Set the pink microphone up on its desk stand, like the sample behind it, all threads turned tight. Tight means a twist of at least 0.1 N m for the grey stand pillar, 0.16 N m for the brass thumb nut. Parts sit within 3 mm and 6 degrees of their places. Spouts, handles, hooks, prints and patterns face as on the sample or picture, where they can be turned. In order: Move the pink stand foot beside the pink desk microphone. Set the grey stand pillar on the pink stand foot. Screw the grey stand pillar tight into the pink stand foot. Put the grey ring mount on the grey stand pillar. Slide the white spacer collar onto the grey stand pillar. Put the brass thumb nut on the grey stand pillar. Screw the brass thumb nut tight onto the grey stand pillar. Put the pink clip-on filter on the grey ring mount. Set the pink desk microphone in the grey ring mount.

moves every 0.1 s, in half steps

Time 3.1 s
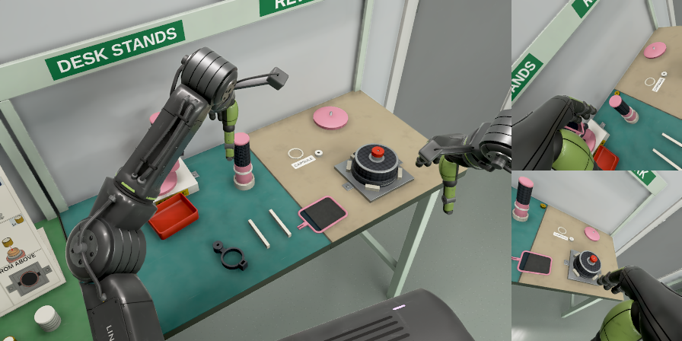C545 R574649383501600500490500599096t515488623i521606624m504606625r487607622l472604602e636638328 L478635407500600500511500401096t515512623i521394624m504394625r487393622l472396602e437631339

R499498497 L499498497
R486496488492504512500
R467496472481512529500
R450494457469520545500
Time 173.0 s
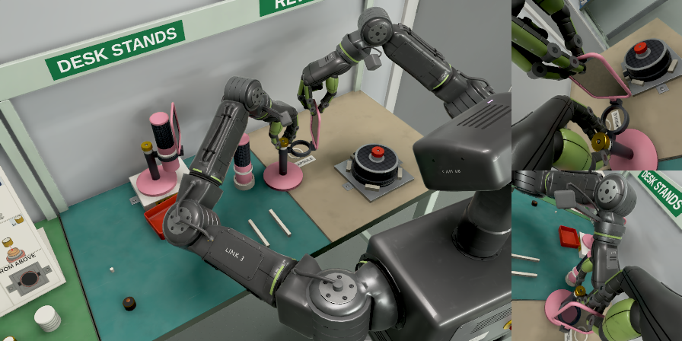C545 R527656453495600498400495499003t514537624i524554626m506556624r490543556l478542550e614653448 L507680452500600501430501429017t516470624i523438625m506439625r490457556l478459551e460666376

R502494501t500486500i501518499m499515500r500500503l500498504 L501512498499514502500
R503476499t501487500i500516499m500515501r500499504l500499503 L503512499499526502500
R505458498t501492500i500510499m500508501r500498507l501498506 L501512498500532500500
R507454499l500499502 L501512498498530499500t500482494m500505498
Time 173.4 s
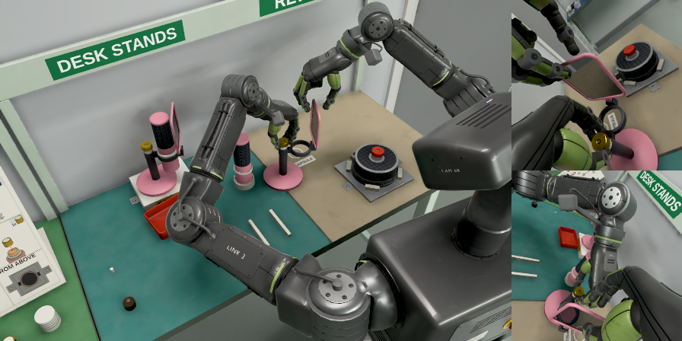C545 R527652454496600498400495500030t515524624i524570625m506570625r490542560l478540554e613651448 L507680452500600501420501441016t518470624i523437625m506440624r490457556l478459551e462666378

R504468500r500500503l501498503 L501512498497520501500
Rr500500502l501499503
R501498498r500500502 Lt497483494i499512496
hold
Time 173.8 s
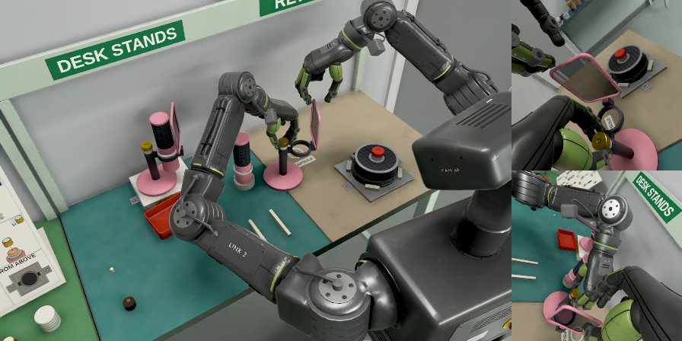C545 R527648454496600498400496500029t515525624i524569625m506569625r490541564l479539558e612648448 L507680453501600501415501447016t519470624i523437625m506440624r490457556l478459551e463666380

Rr500499501l500500501
Rr500499501
L502510496t496482495m500504499
R500500500
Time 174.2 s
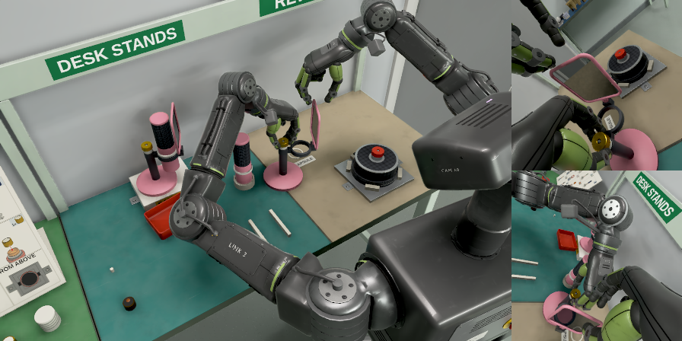C545 R527648454495600498400495500029t515525624i524569625m506569625r490540566l479539559e612648448 L507681453501600501415501447016t518470624i524437625m506441624r490457556l478459551e463666380

hold
hold
hold
L502512496499518502500t495482494
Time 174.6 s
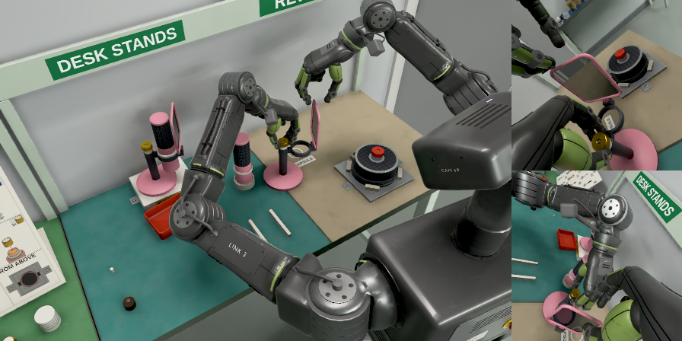C545 R527648454495600498400495500029t515525624i524569625m506569625r490540566l479539559e612648448 L507680452501600501415501447016t518470624i524437625m506440625r490457556l478459551e463666380

L502512496499532502500
L501512498500524500500
hold
hold
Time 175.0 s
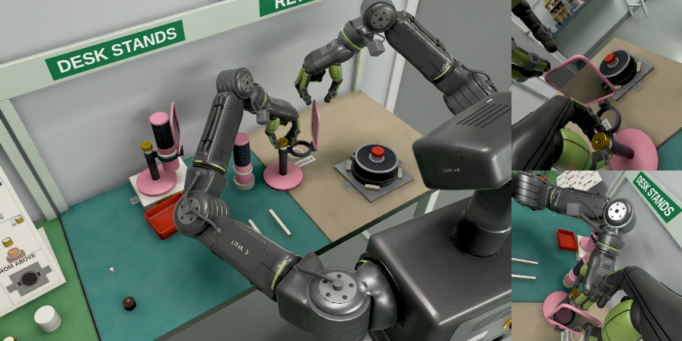C545 R527648454495600498400495500029t515525624i524569625m506569625r490540566l479539559e612648448 L507681452501600501408501460016t518470624i524437625m506441624r490457556l478459551e465666382

R511486501500504500500t500499500m500501500 L501510498497472501500
R522472505501510498500 L501510498497448501500t495487496i499509497m501503499
R546468510501524498500 L501504498499462502500t499495499i500503499m500501499
R568470516502538496500 L503500499t502501500i500498500m499500500
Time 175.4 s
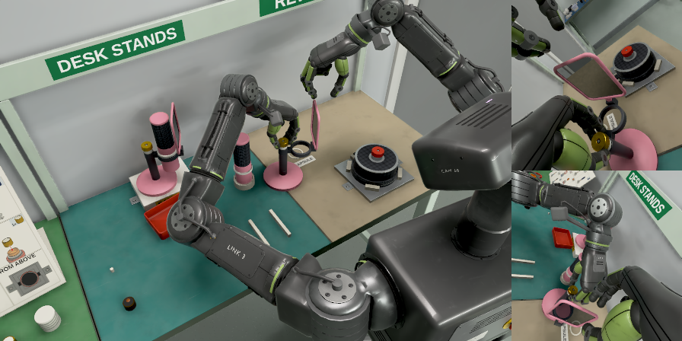C545 R532644455496600499400496509030t515524624i524569625m506569625r490540566l479539559e616646448 L507680452500600501421501439017t515470624i524437625m506439625r490457556l478459551e462666378

R577470521500546496500 Lt503503500i500496500m499499499
R578472519500548496500 L503496499t502504500i499494500m500496500
R569474515500542496500 L501482498t500510500i500490500m500487500r500502504l500501502
R557478511500536496500e541478494 L501460498t499508500i500495500m501491501l500502505
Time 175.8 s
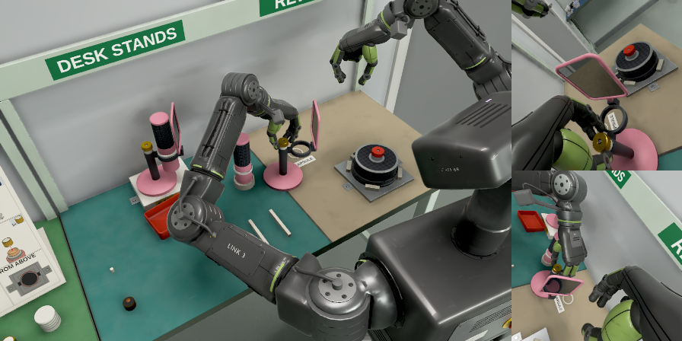C545 R548639459498600500409499542030t515524624i524569625m506569625r490540566l479539559e628642447 L507679453500600500421500438028t518475624i524431625m506434625r490457556l478459552e462665379

R542482506500528496500 L491438495500498500500t498514500i500487500m501484500r500502507
R530488504500520496500 L479424492500496500500t498509500m501489500r500501505
R514494503501510498500e505494498 L464420491500496500500i500492500r500500504l501500502e498450499
L450424488500496500500r500500502
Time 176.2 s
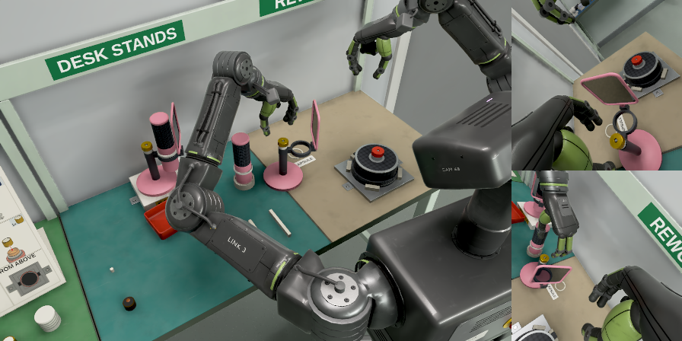C545 R555636461500600500417500556030t515524624i524569625m506569625r490540566l479539559e632639446 L502664452500600500423500437054t516488624i524419625m506419625r490460563l478461556e462657380

R501498498 L434450485500494500500r500500502l501500502
L424480482500494500500r500500502l500500502
L429508485
L444522487500496500500r500500501l500500501
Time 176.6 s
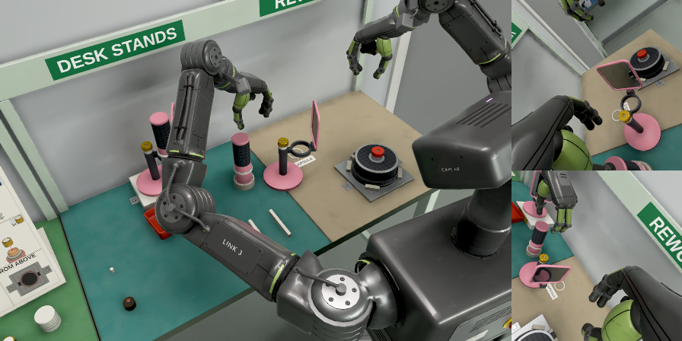C545 R555636461500600500417500556030t515524624i524569625m506569625r490540566l479539559e632639446 L487659449500600500425500434055t515489624i524419625m507418625r490459565l479461559e459654375

L460526491
L472520493499498502500
L488510496
hold
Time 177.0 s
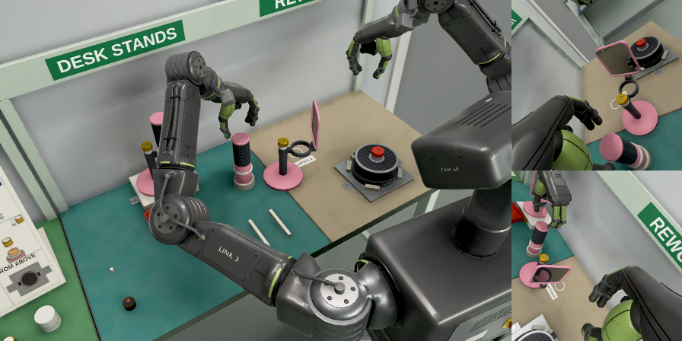C545 R555636461500600500417500555030t515524624i524569625m506569625r490540566l479539559e632639446 L480663447500600500426500433055t515489624i524419625m507418625r490460566l479461559e457656372

hold
hold
L501514498
L501530498t500495500i500505500m500505500
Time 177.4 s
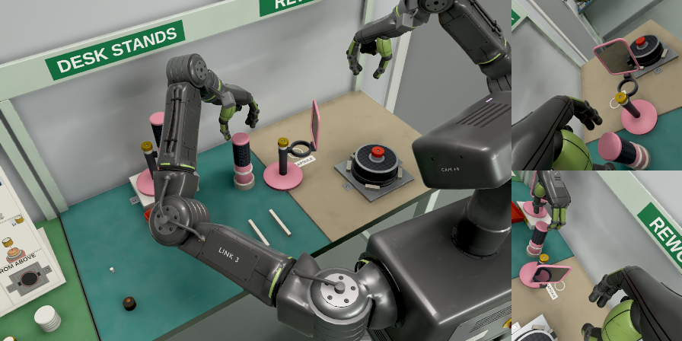C545 R555636461500600500417500555030t515524624i524569625m506569625r490540566l479539559e632639446 L480666448500600500426500433055t515488624i524419625m507418625r490460566l479461559e456657372

L500538500
L501536498t500495500i500505500
L501530498t500496500i500505500m500504500
L501522498t500496500i500505500m500504500e496510491
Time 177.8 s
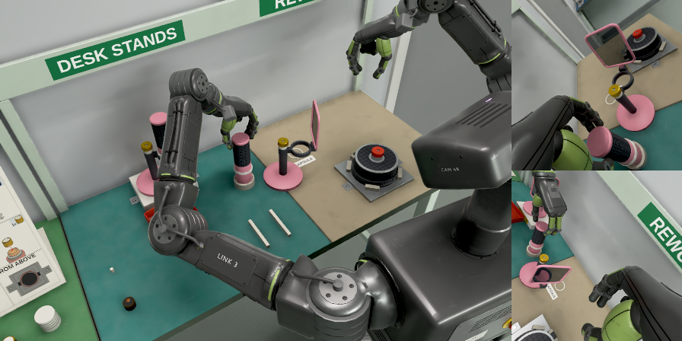C545 R555636461500600500417500555030t515524624i524569625m506569625r490540566l479539559e632639446 L480674448500600500426500433043t515483624i524425625m506424625r490460566l479461559e455662370

L501510498t500496500i500505500m500504500e496500494
Lt500496500i500499500m500504500
Lt500496500m500504500
L503500499t500499500i500501500m499500500
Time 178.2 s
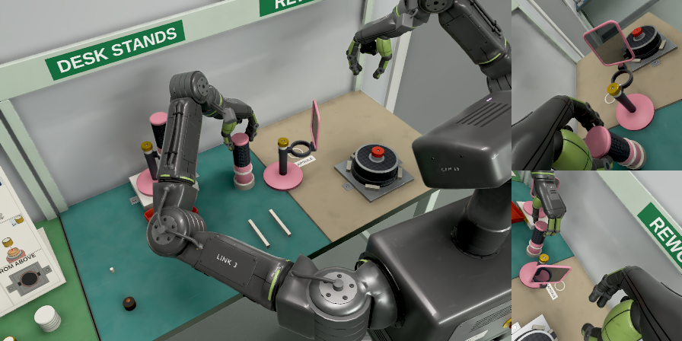C545 R555636461500600500417500555030t515524624i524569625m506569625r490540566l479539559e632639446 L480675448500600500426500433038t515480624i524425625m506427625r490460566l479461559e455662369

Lt500490498i499507499m500505499r500500499l500500499
Lt501480495i499513498m500510497r500500497l500500497
Lt501477494i498513497m500512496l501500497
Lt501482496i499510498m500509497r500500497
Lr500500497l501499498
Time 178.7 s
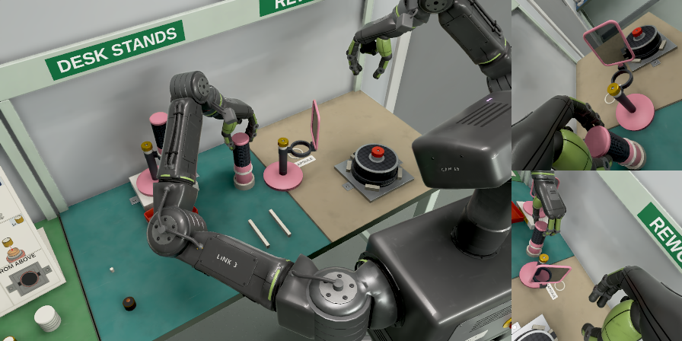C545 R555636461500600500417500555030t515524624i524569625m506569625r490540566l479539559e632639446 L480675448500600500426500433035t515478624i524428625m506428625r490460563l479461556e455662369

Ll501499498
L501500498r500500497l500500498
Lr500500497l500500498
L501490498
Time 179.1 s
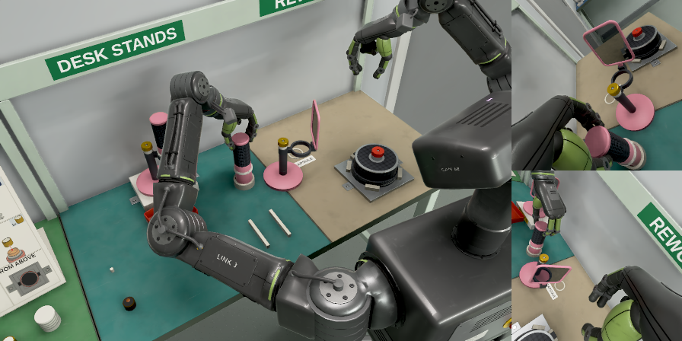C545 R555636461500600500417500555030t515524624i524569625m506569625r490540566l479539559e632639446 L480675448500600500426500433035t515478624i524428625m506428625r490460559l479460553e455662369

L501472498t502479495i498511498m499510497r500499497l500499498
L504454497502498501500t502481495i498510498
L508440497503494499500t502478494i498511498m500511497
L514428498500482500500t502475493i499513497m500512496r499499499l500499499
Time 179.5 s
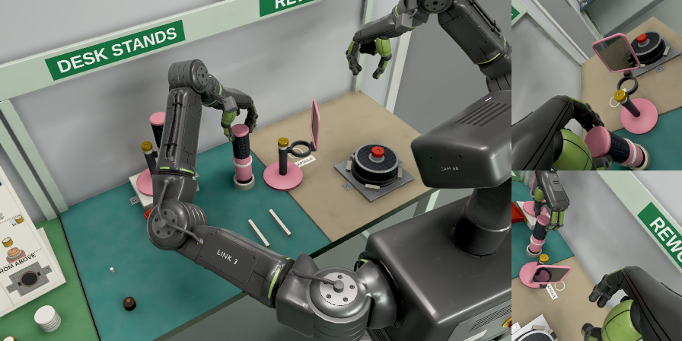C545 R555636461500600500417500555030t515524624i524569625m506569625r490540566l479539559e632639446 L481666448500600500429500430035t515478624i524428625m506428625r490459557l479459552e455658371

L521414502500464500500t502474492
L530406504502450501500i498514496m500513495r499499499
L534400504502444501500r500498499
L539400502500444500500
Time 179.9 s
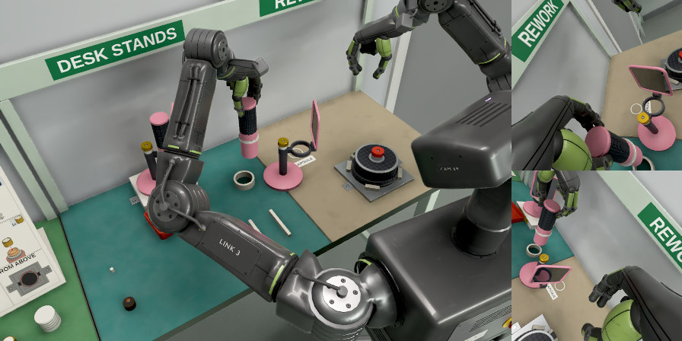C545 R555636461500600500417500555030t515524624i524569625m506569625r490540566l479539559e633638446 L487646449500600500459500409034t515478624i524428625m506428625r490457556l478458551e458647373

L547402504500446500500
L563424507500448500500e539434524
L584456511500450500500e541450525
L590486512502454501500e541466530
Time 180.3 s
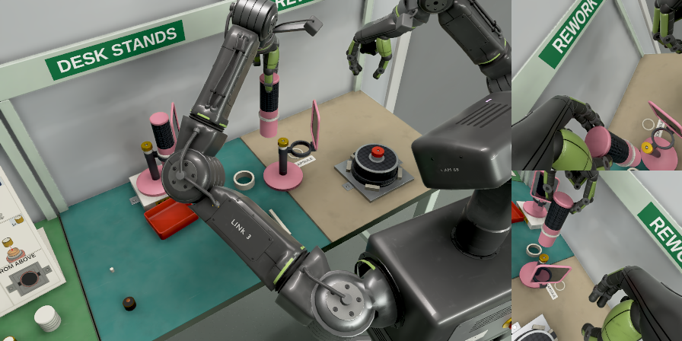C545 R555636461500600500417500555030t515524624i524569625m506569625r490540566l479539559e632639446 L502634451499600500496500400034t515478624i524428625m506428625r490457556l478458551e466634378

L582506510502458501500e538480531
L563514507501466498500e533488528
L545512505501474498500e526492520
L529506501501484498500
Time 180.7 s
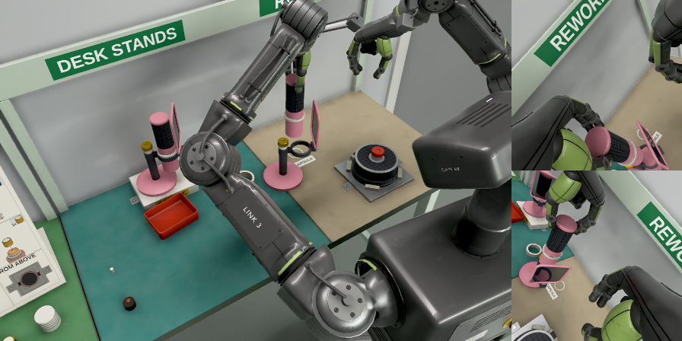C545 R555636461500600500417500555030t515524624i524569625m506569625r490540566l479539559e632639446 L514637453500600501520501402034t515478624i524428625m506428625r490457556l478458551e473630384

hold
L502496496500498500500
hold
hold
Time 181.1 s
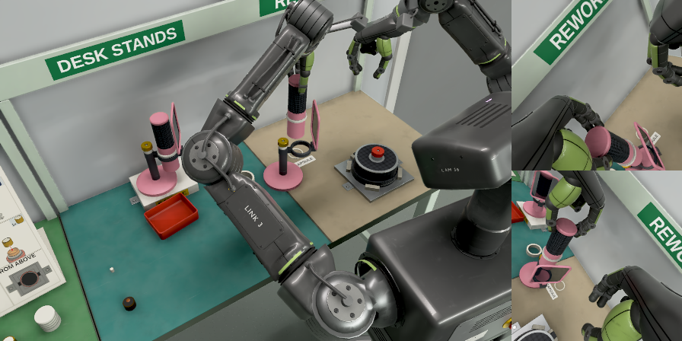C545 R555636461500600500417500555030t515524624i524569625m506569625r490540566l479539559e632639446 L515637453500600500521500402034t515478624i524429625m506428625r490457556l478458551e474630384

hold
hold
L499494497
hold
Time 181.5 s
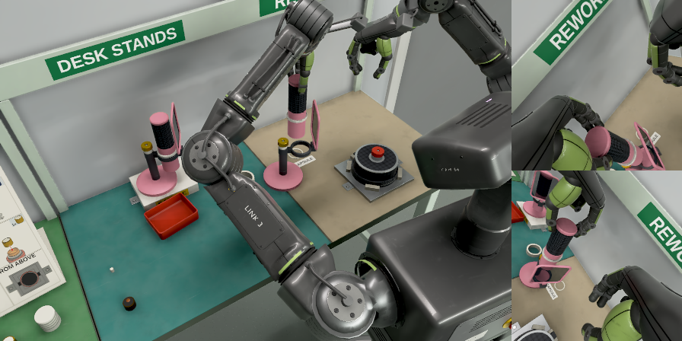C545 R555636461500600500417500555030t515524624i524569625m506569625r490540566l479539559e632639446 L515637453500600500521500402034t515478624i524428625m506428625r490457556l478458551e474630384

hold
L508502497498500499500
L516510499
L516520499
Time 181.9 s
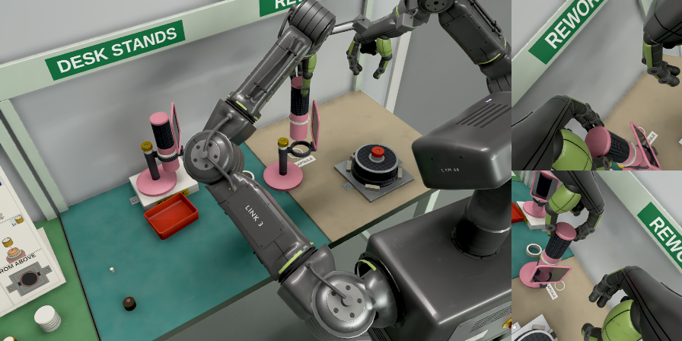C545 R555636461500600500417500555030t515524624i524569625m506569625r490540566l479539559e632639446 L517639453500600499521499402034t515478624i524428625m506428625r490457556l478458551e474631385

L512524499498500499500
L505526498
L502526496500500500500
L500518496
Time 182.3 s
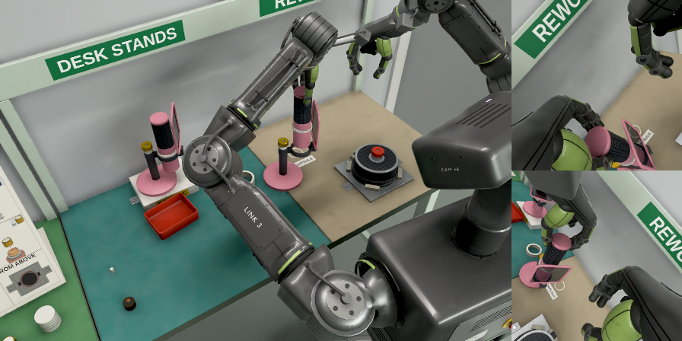C545 R555636461500600500417500555030t515524624i524569625m506569625r490540566l479539559e632639446 L518646453500600499521498402034t515478624i524429625m506428625r490457556l478458551e473634386

L499508497
L499504497
L501504498
L501506498
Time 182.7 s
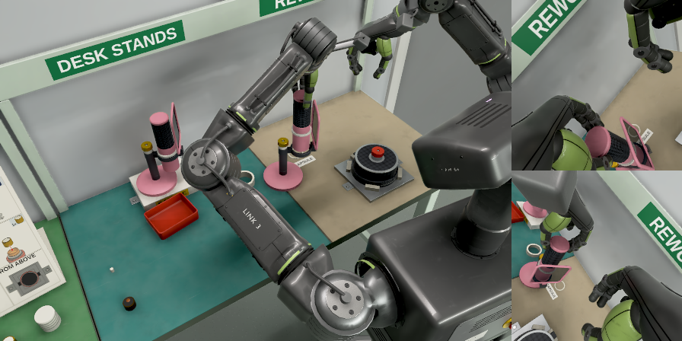C545 R555636461500600500417500555030t515524624i524569625m506569625r490540566l479539559e632639446 L518648453501600499521499402034t515478624i524428625m506428625r490457556l478458551e472636386

L501506498
L499502497
hold
hold
L502496496
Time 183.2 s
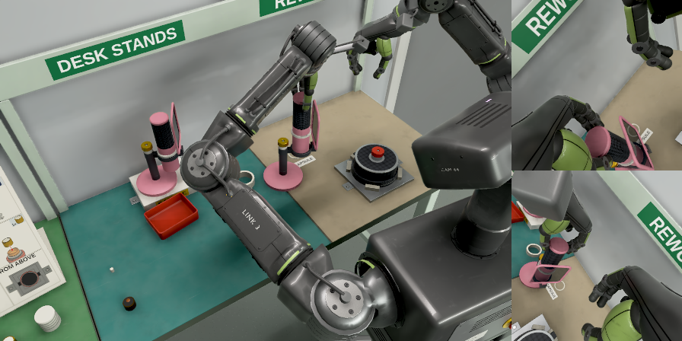C545 R555636461500600500417500555030t515524624i524569625m506569625r490540566l479539559e632639446 L518650453501600499521499402034t515478624i524429625m506428625r490457556l478458551e472637386

L502498496
L501510498
L499522497
L499530497
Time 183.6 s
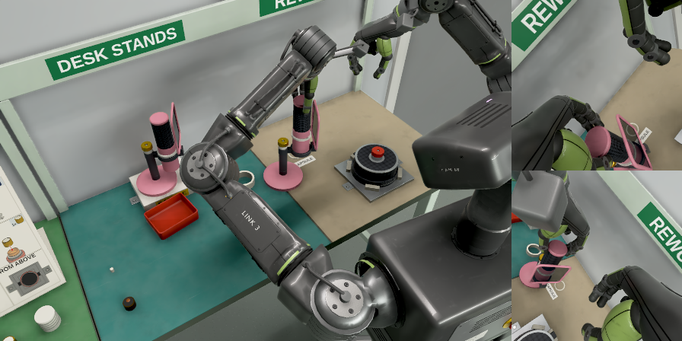C545 R555636461500600500417500555030t515524624i524569625m506569625r490540566l479539559e632639446 L518653453500600499521498402034t515478624i524428625m506428625r490457556l478458551e471639386

L499532497
L501528498
L502520496
L502514496e495508497
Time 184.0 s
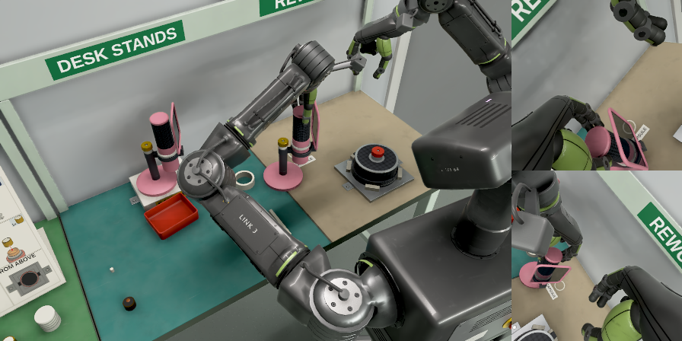C545 R555636461500600500417500555030t515524624i524569625m506569625r490540566l479539559e632639446 L518660453500600499521498402034t515478624i524429625m506428625r490457556l478458551e469643385

L499510497e494502495
L499504497
hold
L501494498t501474492i499513497m500512496
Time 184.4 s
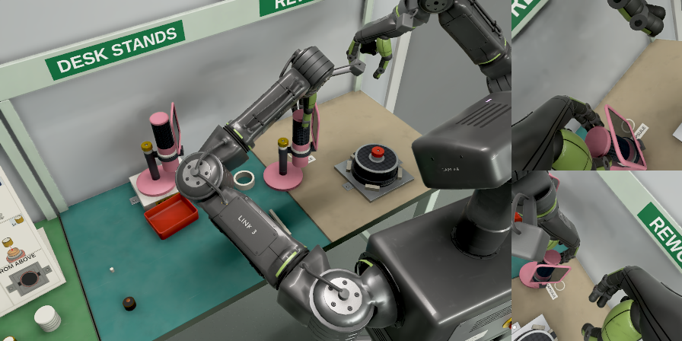C545 R555636461500600500417500555030t515524624i524569625m506569625r490540566l479539559e632639446 L518662453501600499521498402034t515478624i524429625m506428625r490457556l478458551e469644385

hold
hold
L501496498
L501498498
hold
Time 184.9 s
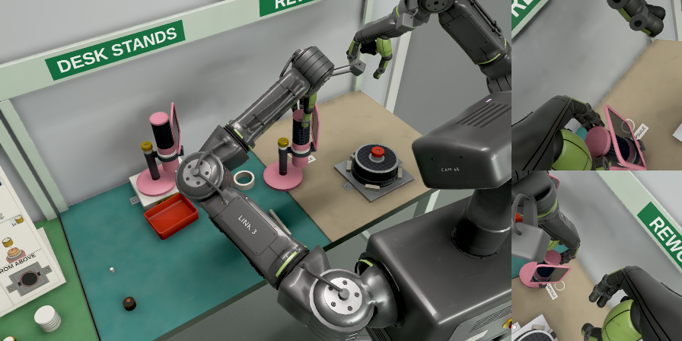C545 R555636461500600500417500555030t515524624i524569625m506569625r490540566l479539559e632639446 L518662453500600499521499402034t514478624i524429625m506428625r490457556l478458551e469644385

L499498497
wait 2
L499502497t501487497i499507499m500507498
L499500497500502500500t500501500i500501500m500501500
L499500497t500502500i500498500m500498500
L499498497500498500500t500504500i500496500m500496500
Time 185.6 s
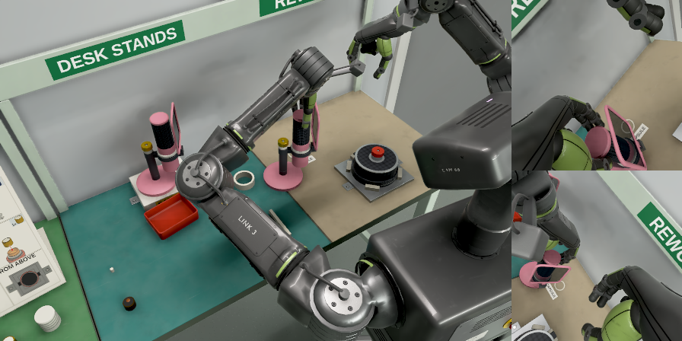C545 R555636461500600500417500555030t515524624i524569625m506569625r490540566l479539559e632639446 L518662453501600499521499402038t515480624i525427625m506427625r490457556l478458551e469644385

L502478496t500510500i500489500m500489500r500501502l500501501
L497456492500500500500t500521500i499478500m500479500r500504504l501503503
L482448469500506500500t500516500i499484500m500485500r500501505l501502505
L465452440500512500500r500503505l500501503
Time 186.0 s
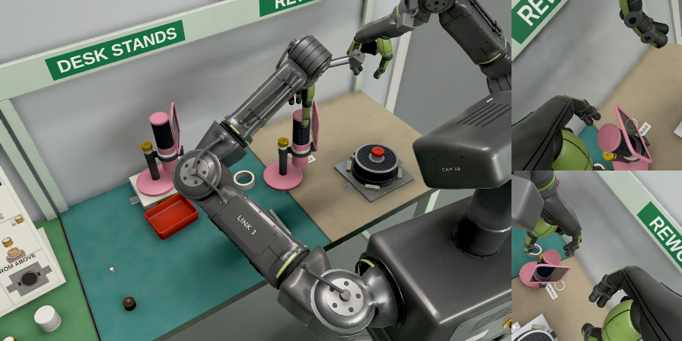C545 R555636461500600500417500555030t515524624i524569625m506569625r490540566l479539559e632639446 L515654449500600499519498402075t515498624i524408626m506408625r490459560l479461555e468641383

L457462418502516501500t500502500r500500506l500500502
L461474404502516501500l500500502
L481486396500516500500e455500435
L503496396499518502500r500500502e460486428
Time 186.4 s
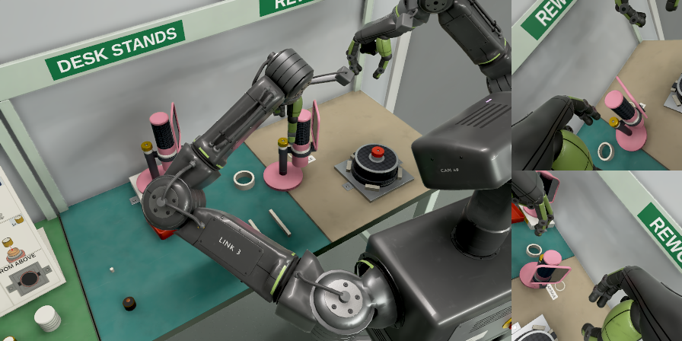C545 R555636461500600500417500555030t515524624i524569625m506569625r490540566l479539559e632639446 L509649428500600500506500400076t515499624i524408625m506408625r490460565l478461557e457641370

L530508401499518502500l500500502e472486444
L547518407498518499500
L554524424498516499500
L554526442498514499500l501500501
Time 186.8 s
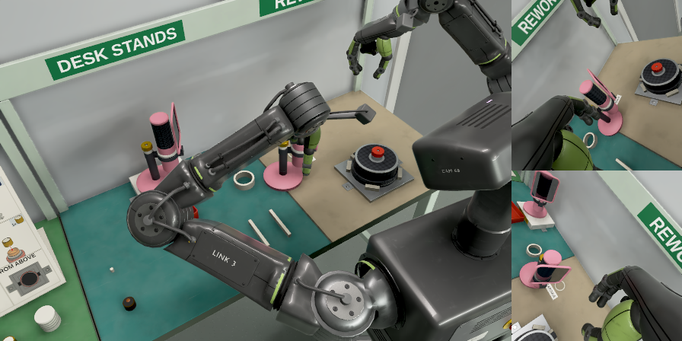C545 R555636461500600500417500555030t515524624i524569625m506569625r490540566l479539559e632639446 L518654410499600500494500400076t515499625i524408625m506408625r490460566l478461559e453639361

L546520458498512499500
L533514470500508500500
L518508482
hold
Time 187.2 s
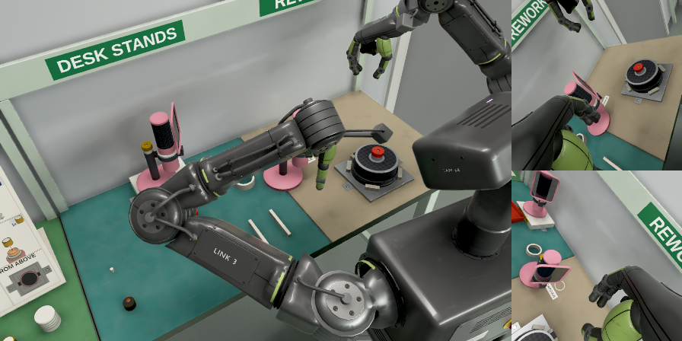C545 R555636461500600500417500555030t515524624i524569625m506569625r490540566l479539559e632639446 L524657404499600501489500401076t515499625i524408625m506408625r490460566l479461559e454639362

hold
hold
hold
hold
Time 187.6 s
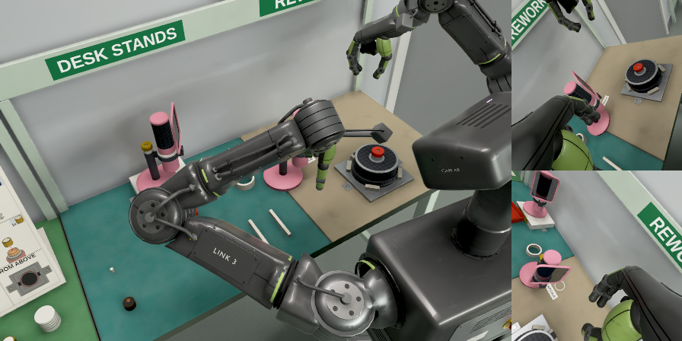C545 R555636461500600500417500555030t515524624i524569625m506569625r490540566l479539559e632639446 L524657405499600500489500401076t515499625i524408625m506408625r490460566l479461559e454639362

hold
hold
hold
hold
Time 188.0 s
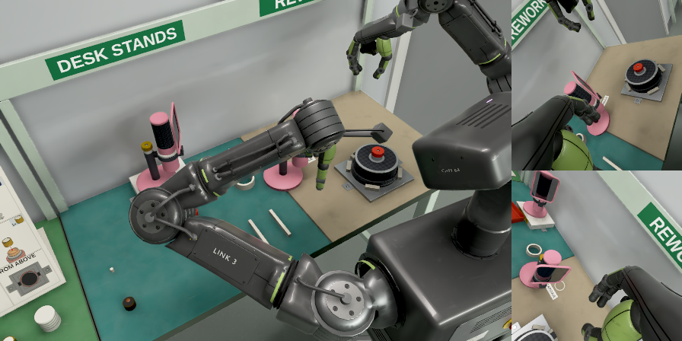C545 R555636461500600500417500555030t515524624i524569625m506569625r490540566l479539559e632639446 L524657405499600500489500401076t515499625i524408625m506408625r490460566l479461559e454639362

hold
hold
hold
hold
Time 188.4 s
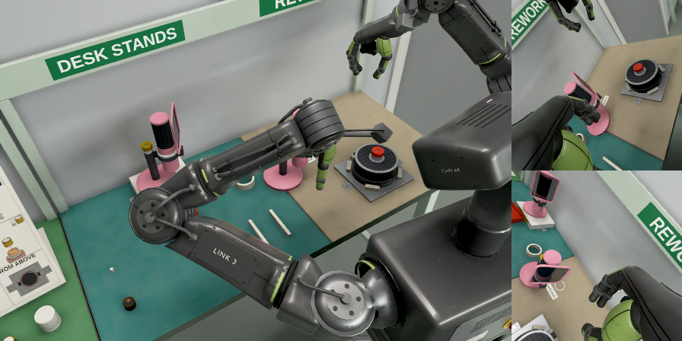C545 R555636461500600500417500555030t515524624i524569625m506569625r490540566l479539559e632639446 L524657405499600500489500401076t515499625i524408625m506408625r490460566l479461559e454639362

done
